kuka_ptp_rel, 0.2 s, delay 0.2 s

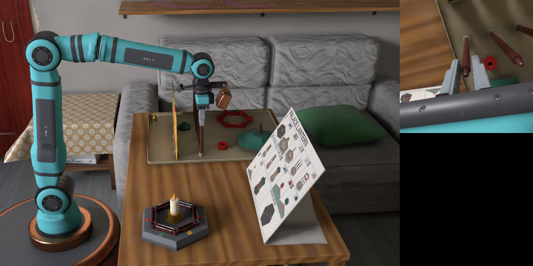R joints -17 0 102 0 78 1, 628 177 159, 0 -1 -100, -29 96 -1, 20. Base. Camera 944 -1379 931, -18 87 -46, 98 21 0

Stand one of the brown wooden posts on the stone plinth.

PTP_REL {A1 0.07, A2 -0.13, A3 -1.08, A4 0.00, A5 1.20, A6 -0.08}
GRIP(0.4)
